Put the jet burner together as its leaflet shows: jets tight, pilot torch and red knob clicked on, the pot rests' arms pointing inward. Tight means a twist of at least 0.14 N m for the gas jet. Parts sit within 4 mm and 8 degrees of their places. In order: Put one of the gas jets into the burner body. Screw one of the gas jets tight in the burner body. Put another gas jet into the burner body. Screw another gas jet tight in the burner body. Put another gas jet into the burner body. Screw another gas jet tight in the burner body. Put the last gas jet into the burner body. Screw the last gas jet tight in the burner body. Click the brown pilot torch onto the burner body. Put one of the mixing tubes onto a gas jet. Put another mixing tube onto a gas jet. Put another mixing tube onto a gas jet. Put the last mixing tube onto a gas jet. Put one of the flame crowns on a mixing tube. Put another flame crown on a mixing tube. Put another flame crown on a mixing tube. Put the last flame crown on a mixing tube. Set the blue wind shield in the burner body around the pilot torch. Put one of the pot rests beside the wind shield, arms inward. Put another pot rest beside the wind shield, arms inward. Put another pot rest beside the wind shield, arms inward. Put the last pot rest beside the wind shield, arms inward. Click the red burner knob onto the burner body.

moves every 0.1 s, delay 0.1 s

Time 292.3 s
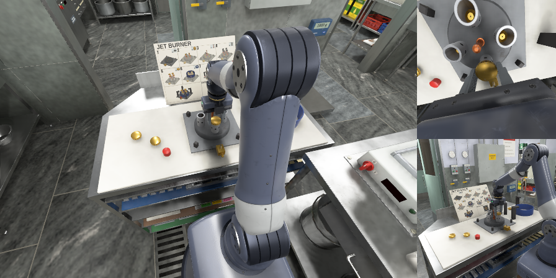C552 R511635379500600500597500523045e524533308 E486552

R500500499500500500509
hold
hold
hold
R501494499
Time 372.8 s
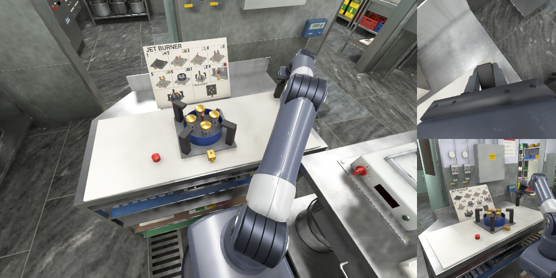C552 R601637451505583556600500490030e564572343 E486552

R479474491
R465472484
R456476480500502500500
R453484478500505500500
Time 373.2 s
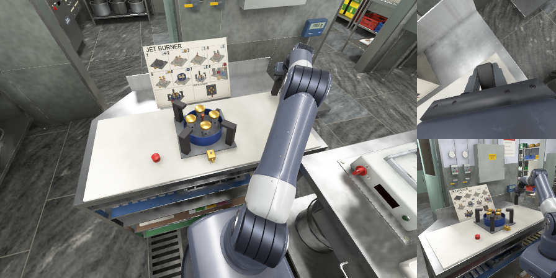C552 R593629447505583555600500490030e558562338 E486552

R451490478500507500500
R451491477500509500500
R451493477500510500500
R451495477500511500500
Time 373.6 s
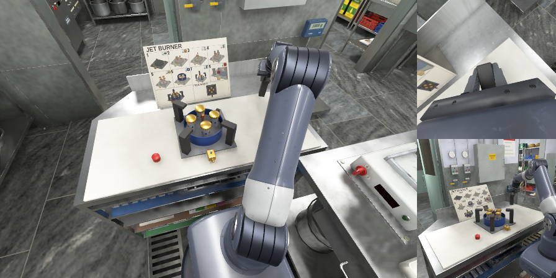C552 R572624439512583555598500480030e545548329 E486552

R450497477500511501500
R450497477500511501500
R451498477499511501500
R451498476499510500500
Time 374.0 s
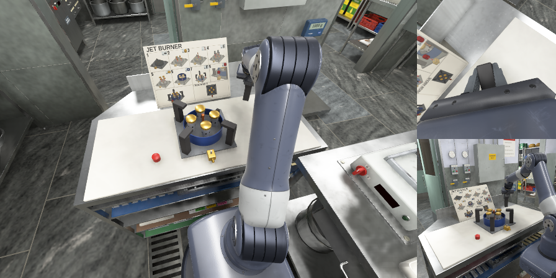C552 R550623429520583552593500464030e534540321 E486552

R452499477500509500500
R452499477501509501500
R457501479500507501500
R463501483500504500500
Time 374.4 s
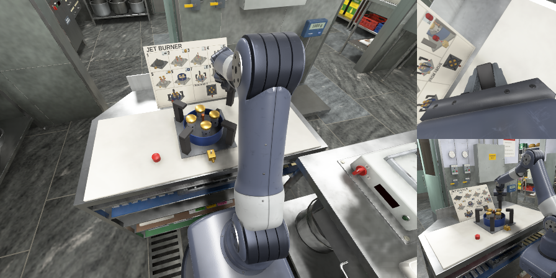C552 R529623420528583549587500451030e524537316 E486552

R474502488
R486503492
R496502496
hold
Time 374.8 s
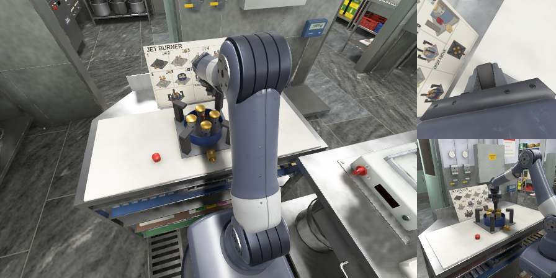C552 R517625415530583547585500447030e519537315 E486552

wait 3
R500497499
hold
R501498500
hold
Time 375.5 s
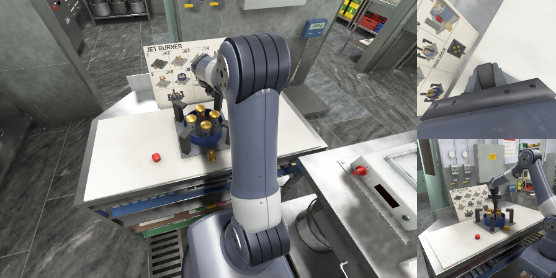C552 R516626415530583547585500447030e518537315 E486552

hold
hold
R500498499
R499499500
R499500500
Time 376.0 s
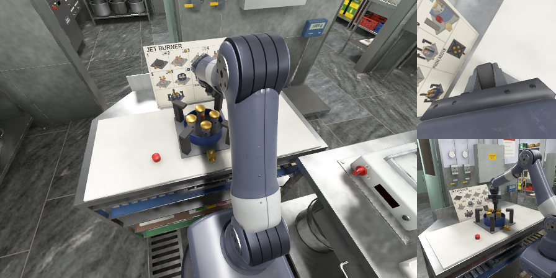C552 R516626415530583547585500447030e518537315 E486552

R500502500
R501503499
R501504498
R501504499
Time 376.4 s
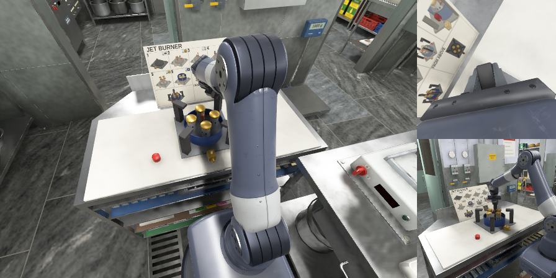C552 R516628416530583547585500448030e518538316 E486552

R501503499
R500503499
R500503498
R500503498
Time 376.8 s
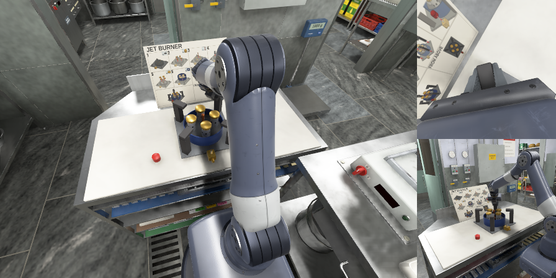C552 R516631416530583547585500448030e518539318 E486552

R501503498
R501503499
R501503499
R500503499
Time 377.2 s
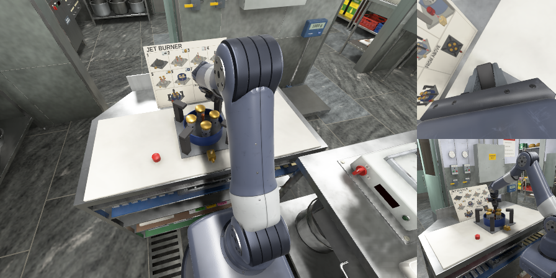C552 R516633416530583547585500448030e518539318 E486552

hold
R501501499
R501501499
hold
R500498499500500500500
hold
hold
R501498499
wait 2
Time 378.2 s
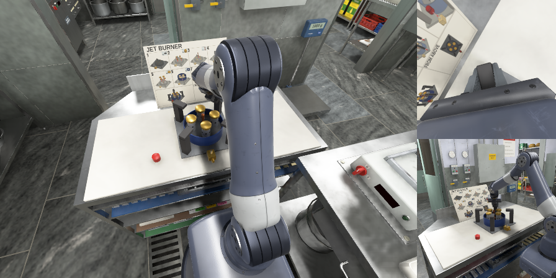C552 R516634416530583548585499448030e517540319 E486552

R500498499
hold
hold
R501499499500500500510
R501499499500500500509
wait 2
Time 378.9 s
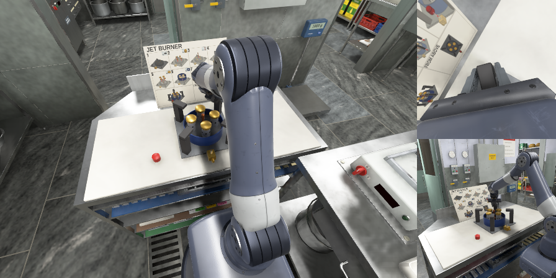C552 R516633416530583548585499448039e517540319 E486552

R500498499
R500493499500500501500
R501482499
R501467498
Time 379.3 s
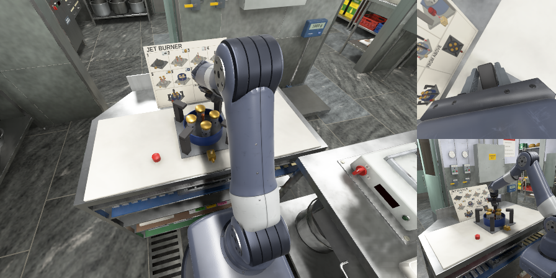C552 R516631416529583548585500448039e518539318 E486552

R495459493499499501512
R483463483498497501500
R473472473496494502500
R466484466494491503500
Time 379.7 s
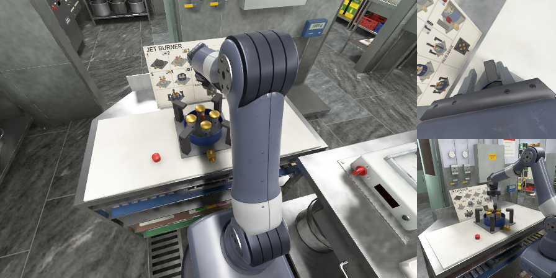C552 R511616411527584547587500450051e519535310 E486552

R464494463492489504500
R462499462491488504500
R462501461490487503500
R462502461490486503500
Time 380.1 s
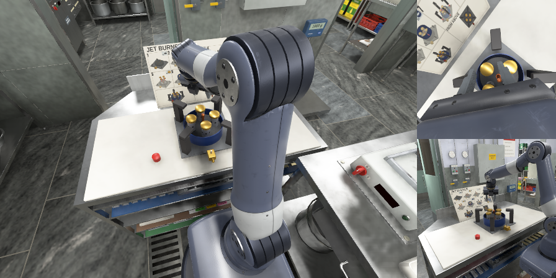C552 R495613396515590540594500465051e518530301 E486552

R462503461489486503500
R464503462489486503500
R464505462489486502500
R463508461489486501500
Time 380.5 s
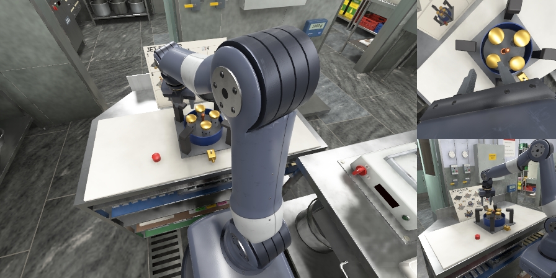C552 R478614379504596527599500486051e516529295 E486552

R464511462489486501500
R466515463490487501500
R467520463490487500500
R469525465490488499500
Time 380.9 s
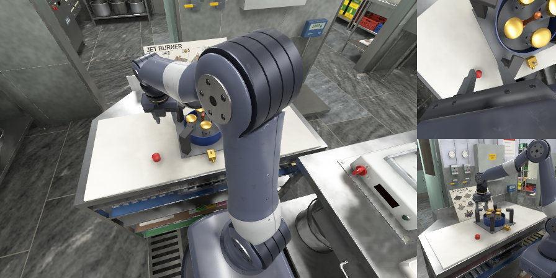C552 R462620363499599513600500507051e512529294 E486552

R473530470491489499500
R477538474493491499500
R483541481495494500500
R490540488
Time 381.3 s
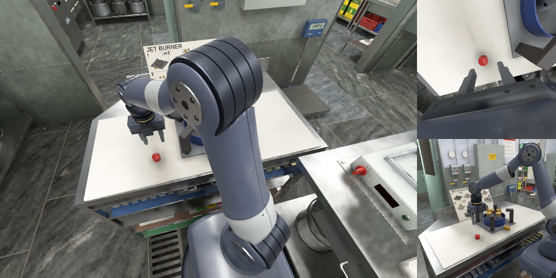C552 R450634351500600501598499522051e503533298 E486552

R495534493
R499523497500500500500
R501513499
hold
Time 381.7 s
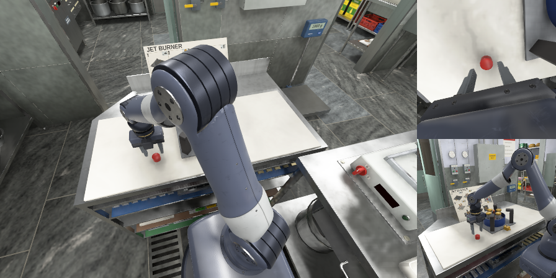C552 R448648348501600500597500523051e497537302 E486552

hold
R501499500
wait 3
R502500500
hold
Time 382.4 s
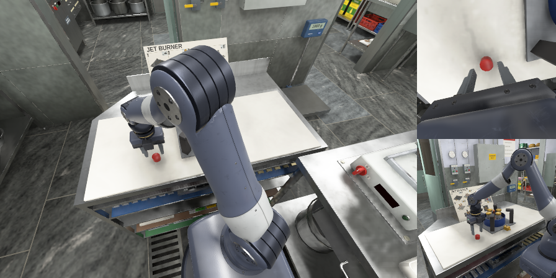C552 R448648348500600500597500523051e496538303 E486552

hold
hold
R501505500
R501511499
R501516499
